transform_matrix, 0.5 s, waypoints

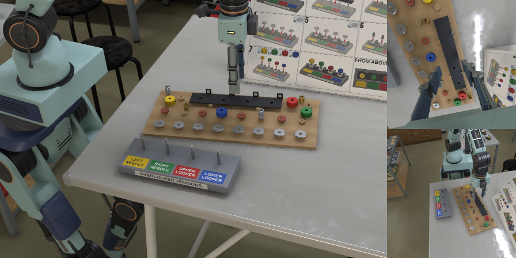R 509 145 89, 0 0 -100, -26 97 0, 54. Base. Camera 1003 -885 870, -40 66 -63, 88 46 -8
matrix: -0.966 -0.257 -0.003 0.509 -0.257 0.966 0.002 0.145 0.002 0.002 -1.000 0.089; gripper: 0.054
base: 0.000 0.000 0.000

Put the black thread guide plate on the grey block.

matrix: -0.966 -0.257 -0.003 0.512 -0.257 0.966 0.001 0.149 0.002 0.002 -1.000 0.036
